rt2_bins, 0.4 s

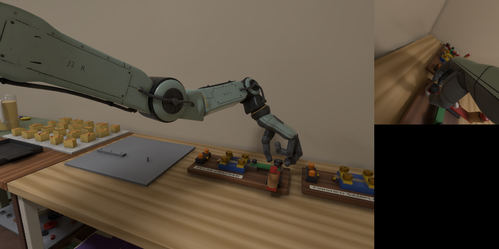R 768 -397 61, 0 0 -100, 5 -100 0, 37, tips 19 28 148, 31 84 150, 8 84 150, -14 49 79. Base. Camera -17 -432 362, 87 43 -24, 44 -90 0

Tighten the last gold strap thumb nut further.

0 128 129 141 128 128 130 180 128 128 129 128 128 129 128 127 128 128 128 129 128 128 128
